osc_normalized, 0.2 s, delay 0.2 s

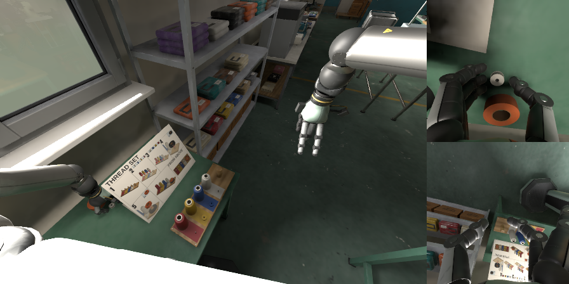R 607 -246 1221, 3 0 -100, -100 0 -3, 34, tips 0 -27 145, 23 103 129, 0 25 147, -23 102 130. L 338 592 818, -1 0 -100, -98 19 1, 40, tips 0 30 145, 23 -28 146, 0 -28 147, -23 -28 146. Base. Camera 133 15 1649, 65 11 -75, 16 -99 0

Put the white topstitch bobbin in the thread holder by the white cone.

[0.000, 0.000, 0.000, 0.000, 0.000, 0.000, 0.46, 0.000, 0.000, 0.000, 0.000, 0.000, 0.000, 0.000, 0.000, 0.000, 0.000, 0.000, 0.000, 0.000, 0.000, 0.000, 0.000, 0.000, 0.000, 0.51, 0.000, -0.039, 0.002, 0.000, 0.027, 0.001, 0.000, 0.039, 0.000, 0.000, 0.040, -0.001, 0.000, 0.000, 0.000]
